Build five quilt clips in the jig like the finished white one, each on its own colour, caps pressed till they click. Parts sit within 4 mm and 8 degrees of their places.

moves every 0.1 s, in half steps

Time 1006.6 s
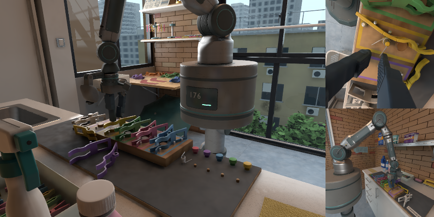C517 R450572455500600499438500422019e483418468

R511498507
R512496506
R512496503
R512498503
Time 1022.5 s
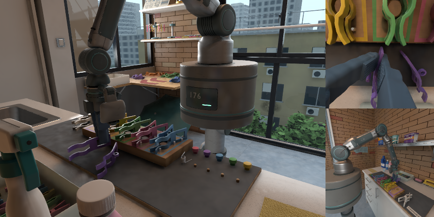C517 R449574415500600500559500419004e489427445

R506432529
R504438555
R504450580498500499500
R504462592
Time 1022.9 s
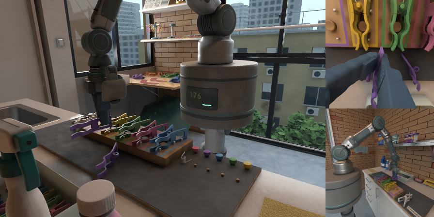C517 R450562425500600499559499419004e492415454

R504476600501502498500
R504486602501502498500
R505498602
R507506601
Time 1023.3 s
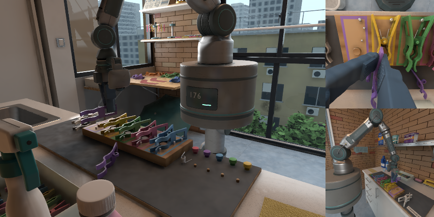C517 R451559447501600498558498419004e491409467

R506520588
R506530571500502500500
R506532543
R504528522
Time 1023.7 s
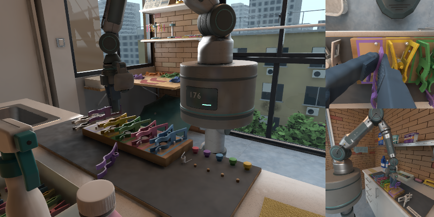C517 R451565462502600498557497418004e485411475

R503518507
R503510502
hold
R502500501
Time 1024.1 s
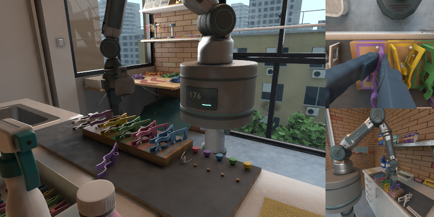C517 R451568463502600499557498418004e483414474

hold
hold
hold
R506506499
R507514500502500501500
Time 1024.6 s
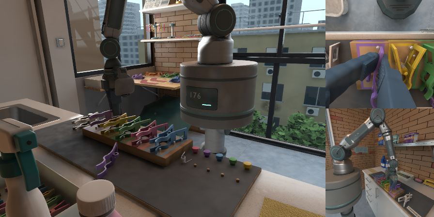C517 R451569463501600498557498418004e483414474

R506516499
R504512501
R504508501
R502504501
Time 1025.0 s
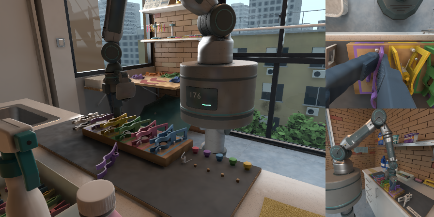C517 R452572463501600499557499418004e481417473

hold
hold
R504498501
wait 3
R502498501500500500510
R502498501500500500509
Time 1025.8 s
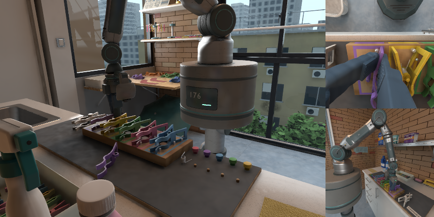C517 R452572463501600499557499418004e481417473

hold
R503498500
R504490498
R504480498
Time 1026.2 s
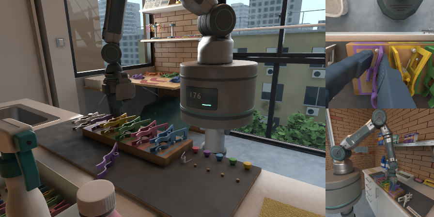C517 R452572463501600499557499418015e481417473

R506462499500500500507
R504444501
R513440492500498500500
R527450475500494500500
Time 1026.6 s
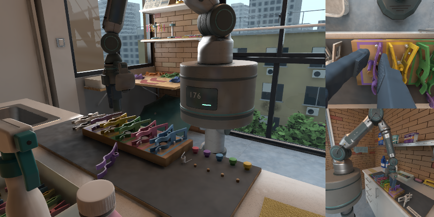C517 R453562462501600499558499418022e487409474

R545466454500484500500
R562476436500468497500
R572484425498456496500
R576490423497450497500
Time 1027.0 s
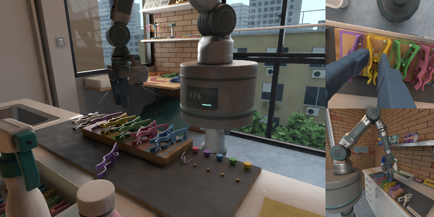C517 R464557449502600499573498432022e496404467

R576494423497448497500
R577498422496448495500
R576500421497448495500
R577504420497446495500
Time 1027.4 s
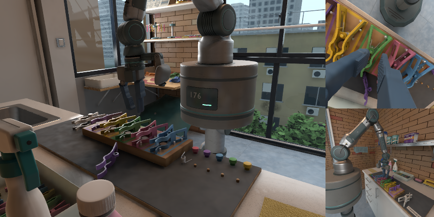C517 R479557433505600499593495464022e505403456

R578506422497446497500
R575508423497448497500
R575512423497448496500
R573516423500448494500
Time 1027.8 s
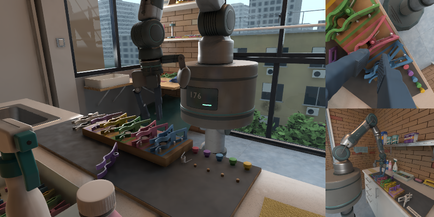C517 R495559416507600501600493503022e514406444

R573520425500448494500
R572524425499448496500
R569530432499454496500
R560536440499464496500
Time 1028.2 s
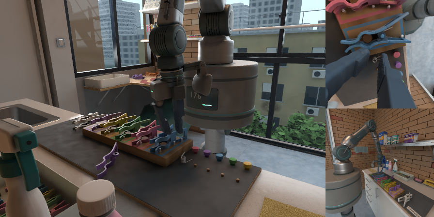C517 R510564400509599505592490539022e523412431

R544538454499476497500
R525534472498488499500
R511524488498496499500
R504514498
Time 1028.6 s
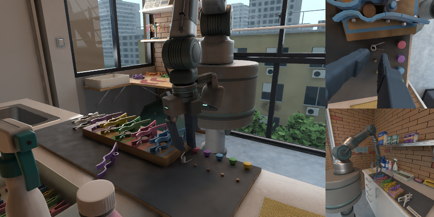C517 R517572393509599506586489549022e526419424

R500506500
R499502502
hold
hold
